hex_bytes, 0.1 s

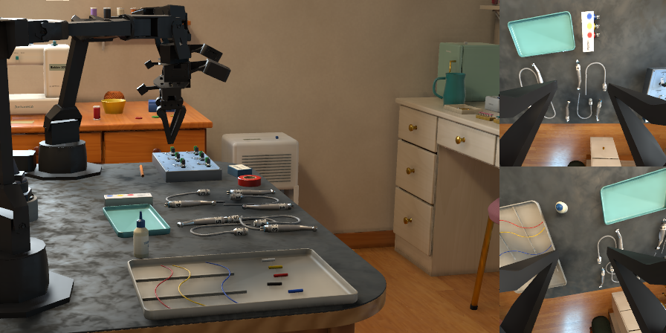R -145 272 1563, 2 100 5, -13 -5 99, 59. L -179 259 1895, -4 100 -6, -14 5 99, 62. Camera 1258, 0 21 98, 100 -1 0

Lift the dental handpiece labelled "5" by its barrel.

7F68908A78027847DB2D879A7DF8408E47BF7D51B2
